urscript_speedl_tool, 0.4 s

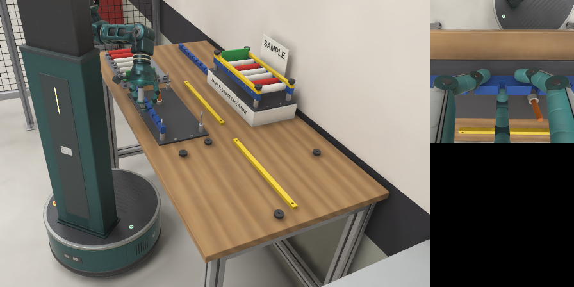R -201 705 1231, 8 100 3, 7 -3 100, 32, tips 0 -29 152, 26 15 152, -12 7 155. Base. Camera 756, 4 57 82, 100 -7 0

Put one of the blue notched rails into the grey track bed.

speedl(in_tool([-0.005, 0.005, -0.050, 0.00, 0.00, -0.01]), a=5)
rq_move(192)
set_thumb([0.000, -0.009, -0.003])
set_index([0.007, 0.004, -0.003])
set_middle([-0.011, 0.005, 0.001])
set_base([0.000, 0.000, 0.000])
